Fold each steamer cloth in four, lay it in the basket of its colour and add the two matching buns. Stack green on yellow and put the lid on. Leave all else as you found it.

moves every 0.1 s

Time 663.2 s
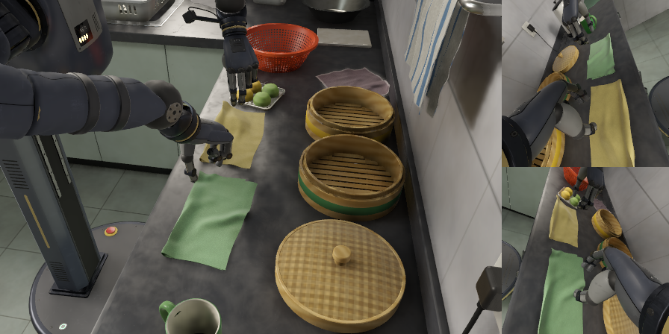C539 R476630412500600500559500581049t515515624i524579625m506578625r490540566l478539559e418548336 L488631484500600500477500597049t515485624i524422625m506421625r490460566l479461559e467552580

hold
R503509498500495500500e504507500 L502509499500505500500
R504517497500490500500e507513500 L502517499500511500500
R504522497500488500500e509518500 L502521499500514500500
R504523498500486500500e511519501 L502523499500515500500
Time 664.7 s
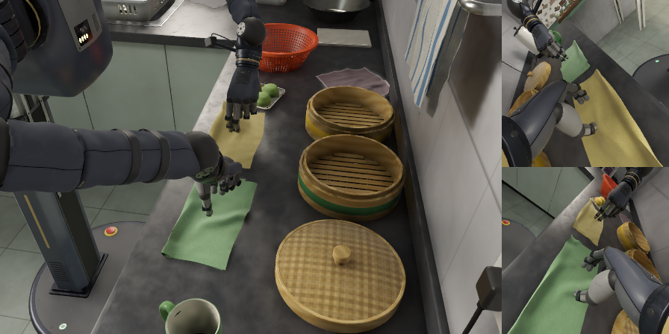C539 R480650410500600500523500597049t515515624i524579625m506578625r490540566l478539559e426565337 L490650483500600500520500598049t515485624i524422625m506421625r490460566l479461559e474566573

R500511499 L500511500
R500515500500501500500 L501515500500499499500
R500517500 L501517500
R500515499 L500516500
R499512500 L500512500
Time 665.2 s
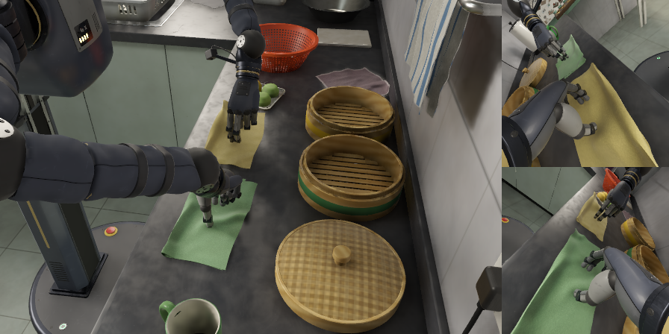C539 R480658409500600500524500597049t515515624i524579625m506578625r490540566l478539559e428568338 L490658483500600500519500598049t515485624i524422625m506421625r490460566l479461559e475571572

R499507500 L500506500
hold
hold
R500502499500500501500
hold
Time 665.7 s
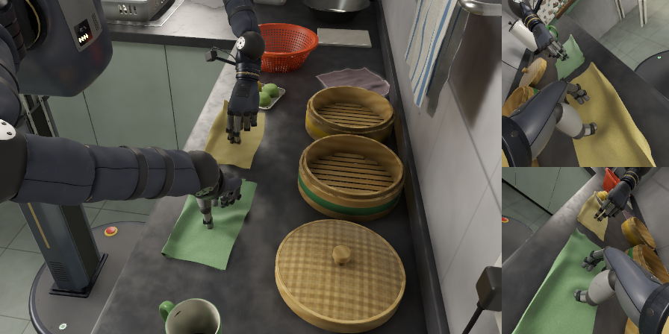C539 R479659409500600500524500597048t515515624i523578625m506578625r490540566l478539559e428569338 L490659483501600500519500598048t515485624i524422625m506421625r490460566l479461559e475572571

hold
R500502500t500504500i500496500m500496501 L499502500t500496500i500504500m500504500
R500502501t500505500i500495500 L499503499t500495500i500505500
R500502500i500495500m500495500 L500503500m500504500
Rt500504500i500495500m500495500 Lt500496500i500505500m500504500
Rt500504500i500495500m500495500 Lt500496500i500505500m500504500
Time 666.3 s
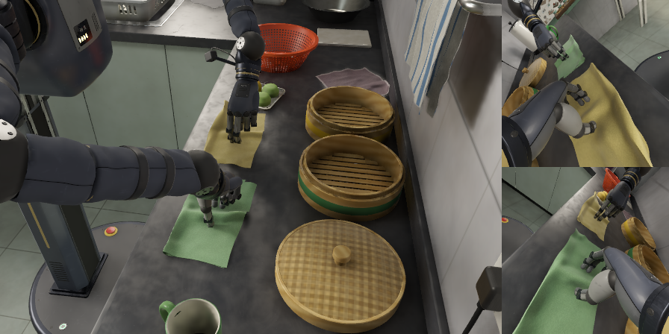C539 R479659410500600500524500597040t515519624i524573625m506573625r490540566l478539559e428569338 L490659483501600500519500598041t515482624i524426625m506426625r490460566l479461559e475572571

Rt500504500i500495500m500495500 Lt500496500i500505500m500504500
Rt500505500i500495500m500495500 Lt500496500i500505500m500504500
Rt500505500i500495500m500495500 Lt500496500i500505500m500504500
Rt500505500i500495500m500495500 Lt500496500i500505500m500504500
Rt500505500i500495500m500495500 Lt500495500i500505500m500504500
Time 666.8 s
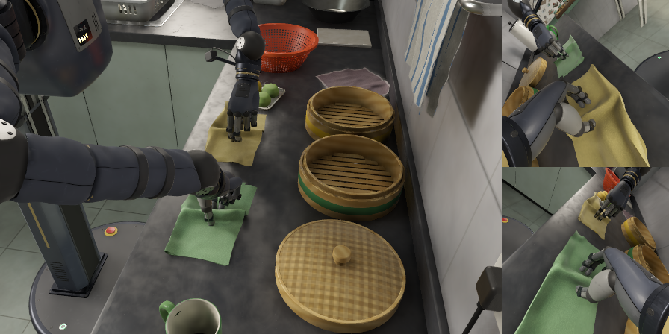C539 R479659410500600500524500597028t515523625i524567626m506566625r490540566l478539559e428569338 L490659483501600500519500598032t515479624i524432625m506432625r490460566l479461559e475572571

Rt500505500i500495500m500495500 Li500505500m500504500
Rt500506500i500495500m500495500 Lt501495500i500505500m500504500
Rt500506500i500494500m500495500 L500503501t501495500i500505500m500504500
Rt501506500i500494500m500495500 Lt501495500i500505500m500504501
Rt501507500i500494500m500495500 Lt500495500i500505500m500504501
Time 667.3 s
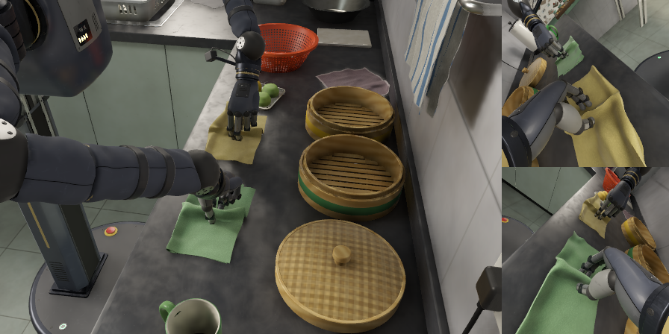C539 R480659409500600500524500597015t515529625i524559626m506558625r490540566l478539559e429569338 L490659483501600500519500598019t515473625i524439625m506438625r490460566l479461559e475572571

Rt500508499i500493499m500495500 Lt500494500i500505500m500504500
Rt500507499i500493499m500495500 Lt500494500i500506500m500506500
Rt500507500i500494500m500495500 Lt500494500i500506500m500506500
Rt500506500i500495500m500495500 Lt500494500i500506500m500505500
Rt500507500i500495499m500495500 Lt500494499i500506499m500506499
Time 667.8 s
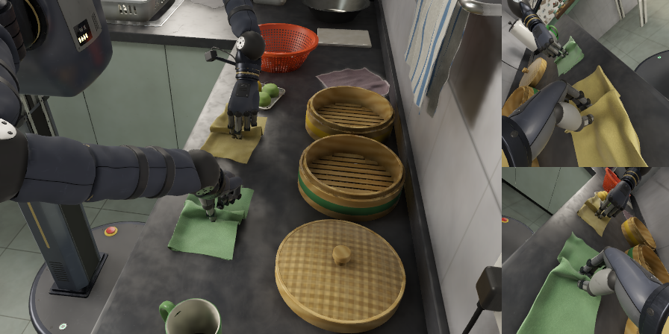C539 R479658410500600500524500597001t515535626i524551626m506552626r490540566l478539559e429569338 L490658483501600500519500598005t515467625i524447626m506446626r490460566l479461559e475572571

Rt501510497i499495498m500495498 Lt500493500i500506499m500506500
Rt503526490i496488495m499488494r500500498l501501498 Lt500497499
Rt505539481i493482492m497482489r500500497 Lt500495499i499502499m500502499
Rt506544477i493481490m496480488l501501497 Lt502479493i496510496m499509495r500500498l500500499
Rm495481488r500500497 Lt504465485i494516493m499515491r500500497l500500497
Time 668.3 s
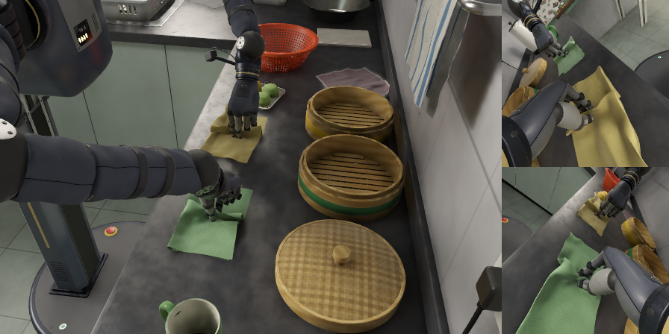C539 R480658410500600500524500597000t515536626i525548625m508551626r490540564l479540557e429569338 L490658483501600500519500598003t515467625i525450626m506448626r490460566l479461559e475572571

Rm496480488r500500497l500500498 Lt505458479i493520490m498519488l501500497
Rl500500498 Lr500500497
Rr500500497l500500498 L500503501r500500497l501499498
R500500499i493480490l500501498 L500500501t505460479l500500498
R500496499r500501497l500501498 L499496501r500500497l500500498
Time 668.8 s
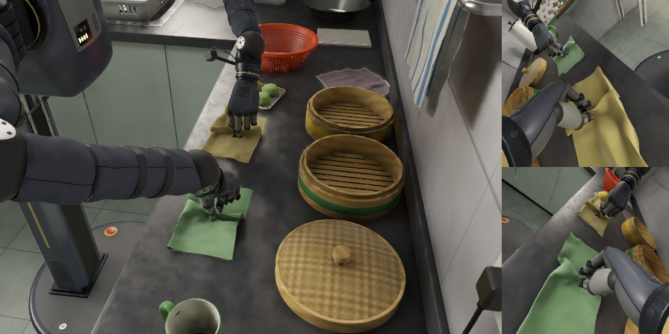C539 R479658409500600500524500597000t515537625i524549625m507551626r490540559l479540554e428569338 L490658483501600500519500598000t515464625i524450626m507450625r490460561l479460555e475572571

R500488499l500501498 L499488500r500500497l500500498e500490501
R500478500r500501498l500501498e494487496 L500478500l500499498
R499466500r500501498e491484495 L500466500r500499498l500499498
R499457500e487484495 L499457500r500499498l500499498e498488504
R500451500r500501499e486483495 L499451500e492477510
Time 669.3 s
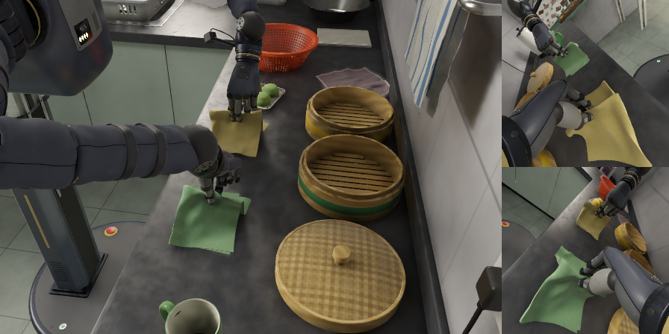C539 R479646409500600500524500597000t515537626i524549625m507551626r490541556l478542551e424563336 L490646483501600500519500598000t515464625i524450626m507450625r490460558l479459552e473564574

R501449500r500502499e487484496 L500449501r499499499l500499499e492473508
R502448501500501500500e489485497 L502448500500499500500e492475506
R506450502501502500500e494486499 L506450500500498500500r499499499e492479506
R516454506501505500500e505485503 L517454502499495500500r500498499e493483504
R529463510501508500500e516484508 L529463505498492500500e496488502
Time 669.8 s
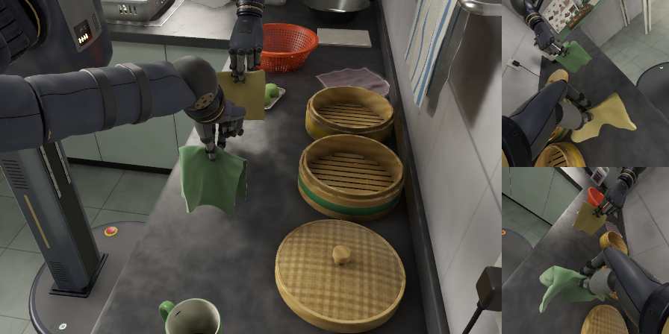C539 R482618410501600501527499596000t515537626i524549625m507551626r490543555l478542551e420554335 L492618483501600500517500599000t515464625i524450626m507450625r490458556l478458551e469551578

R540477514502511499500e525485512 L539477506498489500500
R547488516502513498500 L546488506497486500500
R550496516503514498500 L549495507497485500500
R550499517503514498500 L549499507497485499500e506503494
R549500517502515497500 L548500506497485499500e507502492
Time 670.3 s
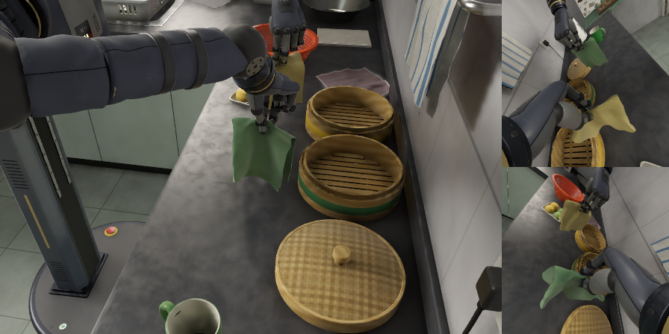C539 R508609419503600505550494586000t514537625i524549625m507551626r490543555l478542551e437548345 L518609487502600494490506599000t515464625i524450626m507450625r490457556l478458551e470551576

R549501517502515497500 L548500506496485499500e508501490
R549501517503515497500 L549500507496485498500
R550501516503515497500e530494529 L549499507497485498500
R550501516503515497500e529493532 L549499507497485499500
R549500516502514497500e528495534 L548499506497485498500
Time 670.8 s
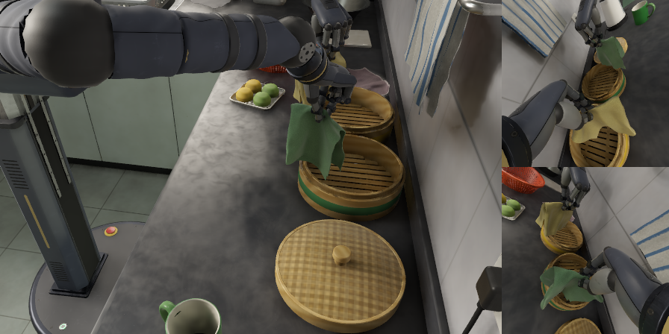C539 R536609428509599508572488569000t514537625i524549625m507551626r490543555l478542551e454545360 L545609490506599489462512592000t515464625i524450626m507449625r490457556l478458551e476553569

R548501516502514497500e527498536 L548500506497485498500
R545501515502514497500e525501536 L544500506497486499500
R535501512502511498500e518500530 L534500505498489499500
R523500507501507498500e512500521 L522499503499493498500
R511500502 L510499500
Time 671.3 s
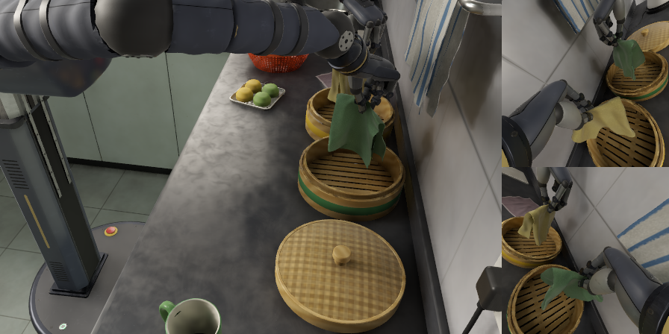C539 R557609436514599509584483552000t514537625i524549625m507551626r490543555l478542551e465545377 L566609493510599486443517581000t514464625i524450626m507449625r490457556l478458551e481556560

hold
L499499499
hold
hold
hold
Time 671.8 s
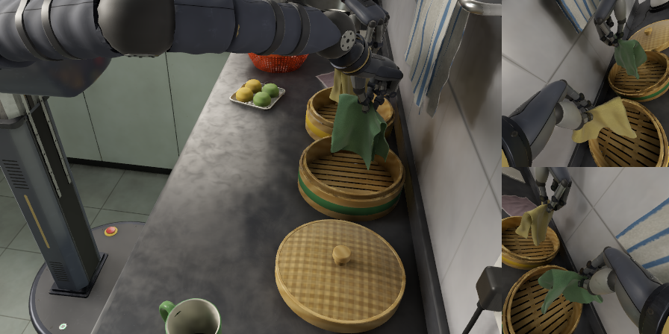C539 R558609436515598509584483551000t514537625i524549625m507551626r490543555l478542551e465545377 L567608493511598486443518580000t514464625i524450626m507449625r490457556l478458551e482556559

hold
hold
hold
hold
hold
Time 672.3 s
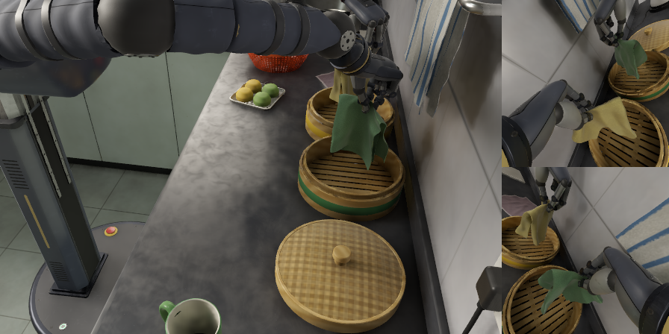C539 R557609436515598509584483551000t514537625i524549625m507551626r490543555l478542551e465545377 L567608493511598486443518580000t514464625i524450626m507449625r490457556l478458551e482556559

hold
hold
hold
hold
hold
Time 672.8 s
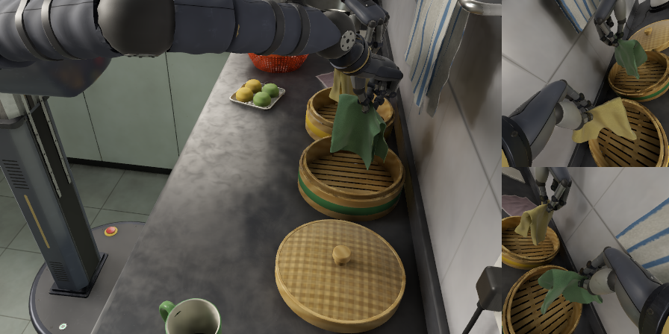C539 R557609436515598509584483551000t514537625i524549625m507551626r490543555l478542551e465545377 L567608493511598486443518580000t514464625i524450626m507449625r490457556l478458551e482556559

hold
hold
hold
hold
hold
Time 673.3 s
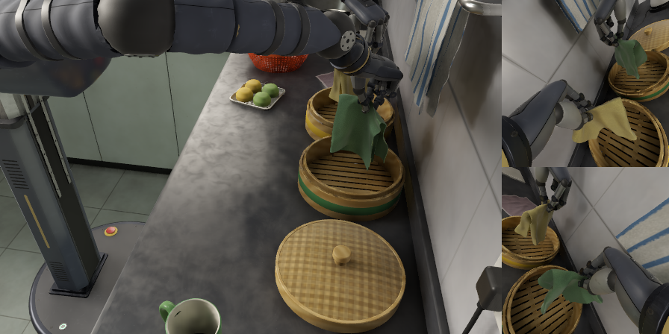C539 R557609436515598509584483551000t514537625i524549625m507551626r490543555l478542551e465545377 L567608493511598486443518580000t514464625i524450626m507449625r490457556l478458551e482556559

R504509503501502499500 L503509496499498500500
R510519505501505498500 L507519492498495499500
R515527506501506497500 L511527489497494497500
R516531506502507496500e510514517 L513532489496493497500
R511535505502507496500e509519513 L509535491496493497500
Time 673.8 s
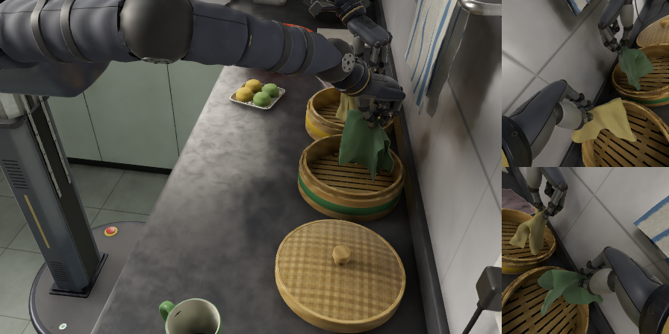C539 R564622438520597510588478542000t514537625i524549625m507551627r490543555l478542551e469550383 L572621488515597482436523573000t514464625i524450626m507449626r490457556l478458551e484562555

R505534503502506496500e505521506 L503534495498494497500
R494531498e500523493 L495531504499497498500
R485528494e494527480 L489528511
R482526491500501499500 L486526515
R481527491 L485527515
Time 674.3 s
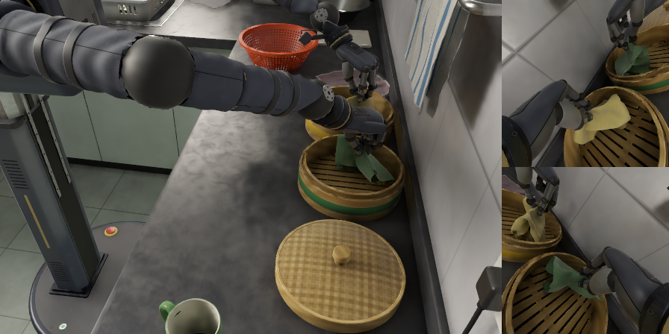C539 R558638436523597510589474538000t514537625i524549625m507551627r490543555l478542551e468564378 L568638492518597481434526570000t514464625i524450626m507449626r490457556l478458551e482570559

R481525491499500501500 L485526516501499501500
R481523491499500502500 L485523516502499502500
R481519492499500503500 L485520515502500503500
R481518492498500504500 L486518515503500503500e496499508
R482515493498500504500 L487515513503500503500
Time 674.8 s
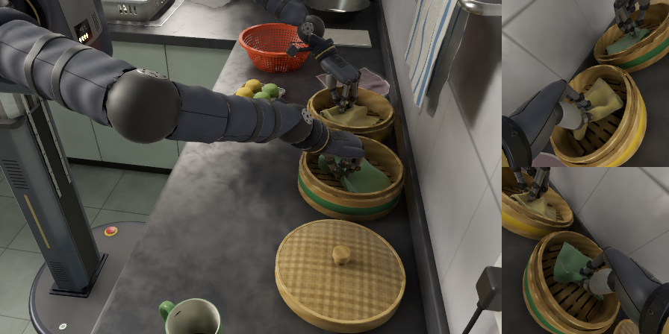C539 R548650432519598508590480538000t514537625i524549625m507551627r490543555l478542551e464572370 L560650501514598486432520571000t514464625i524450626m507449626r490457556l478458551e479573565

R485512494499499504500 L490511512503500503500
R492506496 L494507507
R497502499 L498502502
hold
hold
hold
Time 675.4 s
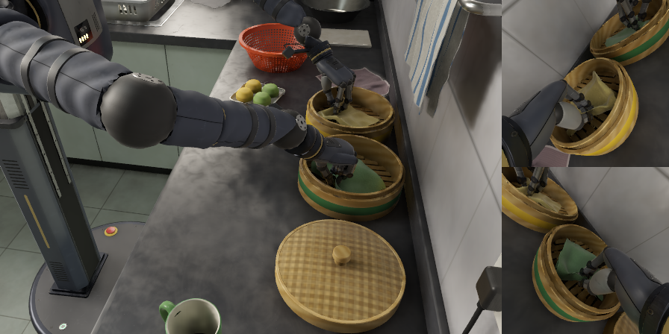C539 R544652430516598507590482539000t514537625i524549625m507551627r490543555l478542551e463572368 L557652503512598488432517571000t514464625i524450626m507449625r490457556l478458551e478573567

hold
L498500502503500503500
L496500504506500506500
L496500504508500507500
L496500504507500507500
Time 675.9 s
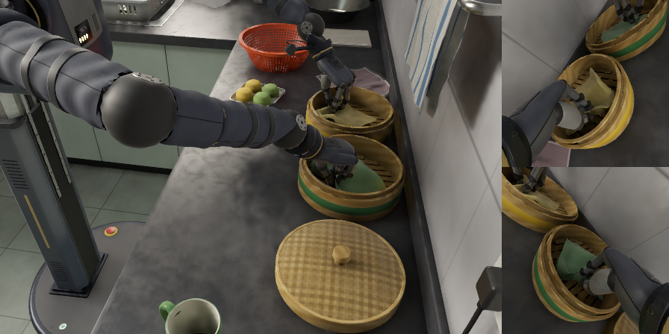C539 R544652430516598507590482539000t514537625i524549625m507551627r490543555l478542551e463572369 L556652505504600497431505572000t514464625i524450626m507449625r490457556l478458551e480569564

L498499503504500504500
hold
hold
hold
L502490497498500498500
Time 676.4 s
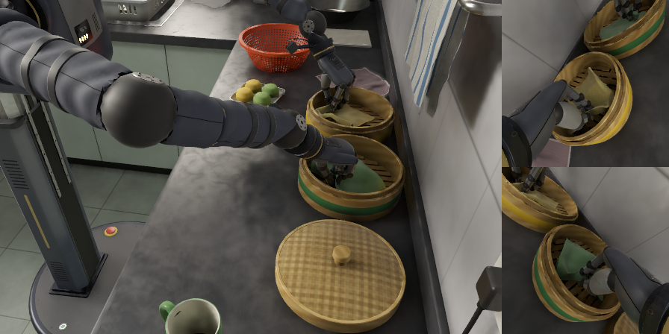C539 R544652430516598507590483539000t514537625i524549625m507551627r490543555l478542551e463572369 L555652506502600499431502572000t514464625i524450626m507449625r490457556l478458551e480567563

L505478494496500496500
L507469493494500494500e496488508
L508464491493500493500
L509463490492500493500
L510465488492500493500
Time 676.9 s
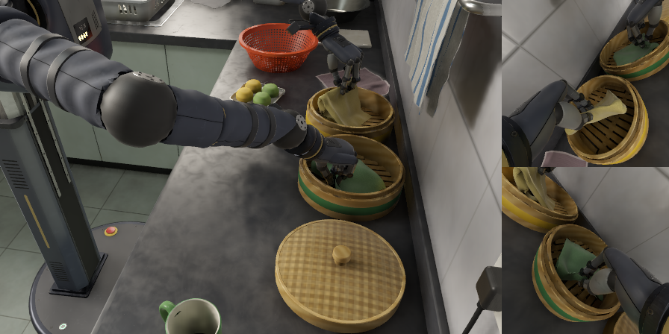C539 R544652430516598507590482539000t514537625i524549625m507551627r490543555l478542551e463572369 L560634500514598486432520571000t514464625i524450626m507449626r490457556l478458551e478562567

L513465487493500493500
L514467485493500493500
L512473486494500495500e501498497
L510480490495500496500e501498497
L506488495
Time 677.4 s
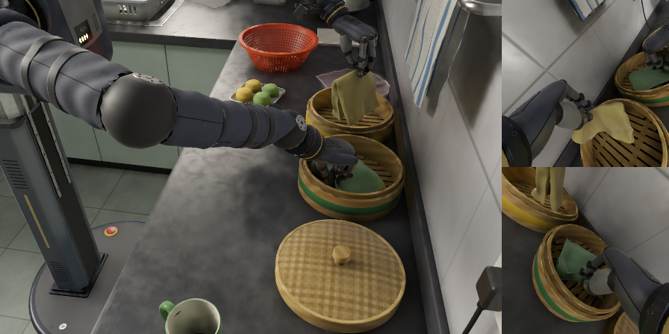C539 R544652430516598508590482539000t514537625i524549625m507551627r490543555l478542551e463572369 L567619493524594475435534568000t514464625i524450626m507449626r490457556l478458551e478561567

hold
hold
hold
hold
hold
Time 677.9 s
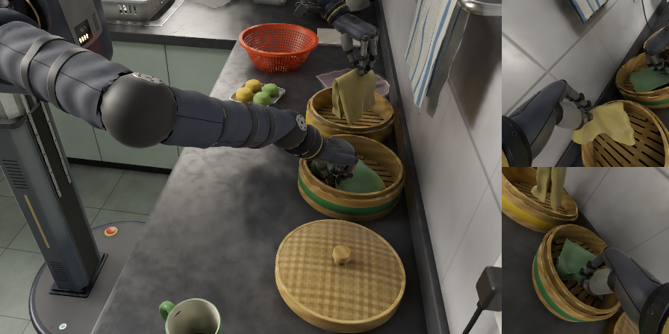C539 R545652430516598507590483539000t514537625i524549625m507551627r490543555l478542551e463572369 L567618493524594475435534568000t514464625i524450626m507449626r490457556l478458551e478561566

hold
hold
hold
hold
hold
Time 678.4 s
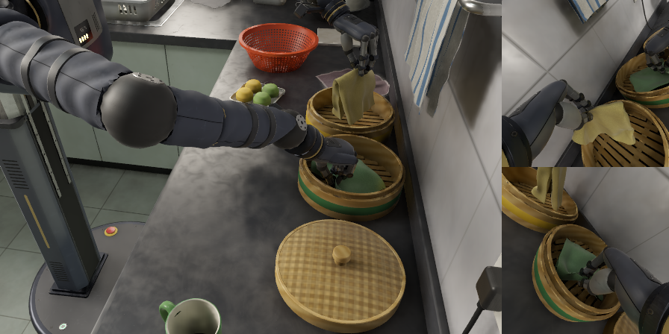C539 R544652430516598507590483539000t514537625i524549625m507551627r490543555l478542551e463572369 L567618493524594475435534568000t514464625i524450626m507449626r490457556l478458551e478561566

hold
hold
hold
hold
hold
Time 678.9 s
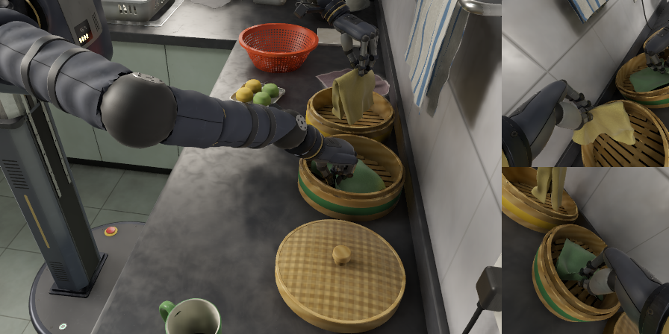C539 R544652430516598507590483539000t514537625i524549625m507551627r490543555l478542551e463572369 L567618493524594475435534568000t514464625i524450626m507449626r490457556l478458551e478561566

hold
hold
hold
hold
hold
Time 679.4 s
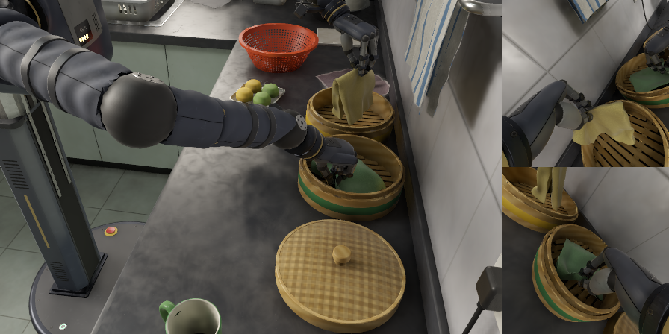C539 R544652430516598507590483539000t514537625i524549625m507551627r490543555l478542551e463572369 L567618493524594475435534568000t514464625i524450626m507449626r490457556l478458551e478561566

hold
hold
hold
hold
hold
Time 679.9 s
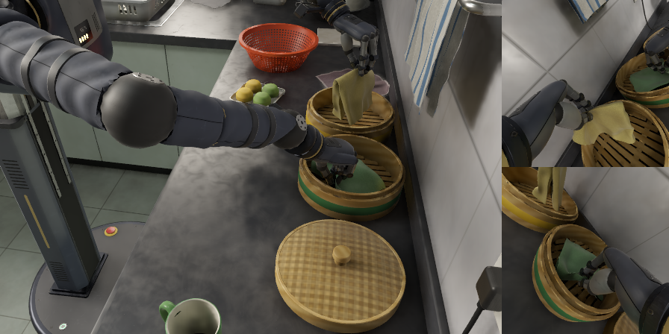C539 R544652430516598507590483539000t514537625i524549625m507551627r490543555l478542551e463572369 L567618493524594475435534568000t514464625i524450626m507449626r490457556l478458551e478561566

hold
hold
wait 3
L506505493499500499500
L513510486
L518514481499500499500
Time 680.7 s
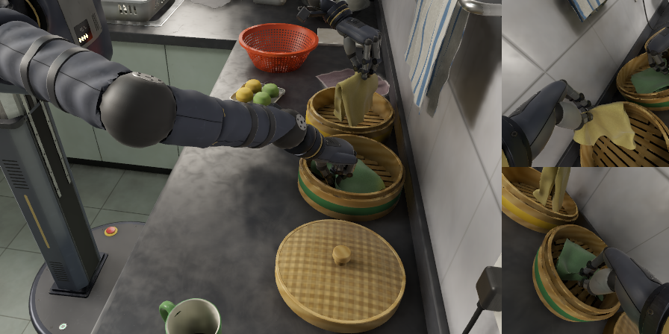C539 R544652430516598507590482539000t514537625i524549625m507551627r490543555l478542551e463572369 L569620491524594475435535568000t514464625i524450626m507449626r490457556l478458551e480564563

L519515480499500498500
L513520486499500498500
L505522495
L494520507500500500500
L487516515501500501500
